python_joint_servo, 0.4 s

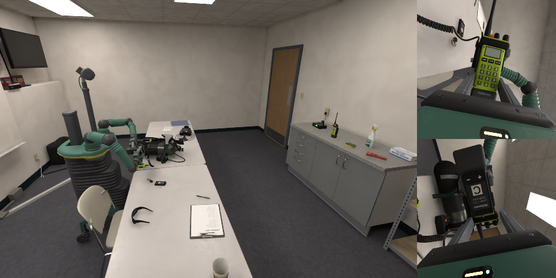R joints 49 76 20 94 60 91 102, 473 -167 247, 23 95 21, -18 -17 97, 71. L joints 53 96 64 128 -138 -8 105, 392 -115 238, 12 -98 -16, -16 -18 97, 58. Torso joints 670. Base. Camera 756 -1997 1045, 19 91 -36, 98 -20 0
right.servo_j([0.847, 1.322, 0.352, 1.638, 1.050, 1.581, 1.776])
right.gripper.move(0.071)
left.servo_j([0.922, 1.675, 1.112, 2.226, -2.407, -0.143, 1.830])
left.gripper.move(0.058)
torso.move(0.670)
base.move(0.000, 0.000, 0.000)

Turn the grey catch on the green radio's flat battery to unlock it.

right.servo_j([0.847, 1.323, 0.335, 1.617, 1.009, 1.604, 1.783])
right.gripper.move(0.072)
left.servo_j([0.927, 1.684, 1.111, 2.224, -2.419, -0.157, 1.816])
left.gripper.move(0.048)
